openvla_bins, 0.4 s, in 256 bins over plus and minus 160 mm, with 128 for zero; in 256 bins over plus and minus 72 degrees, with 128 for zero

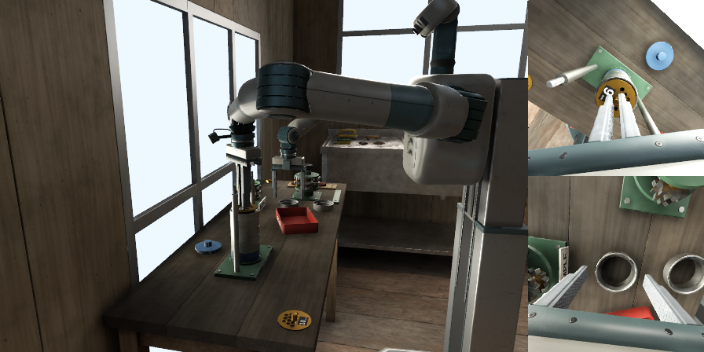R 105 83 1668, 1 97 23, 97 5 -25, 106. L -57 76 1134, 1 97 23, -51 -19 84, 11. Base. Camera 1323, -1 -97 -23

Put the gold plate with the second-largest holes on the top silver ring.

129 137 130 128 128 128 210 128 130 129 128 128 128 1 128 128 128
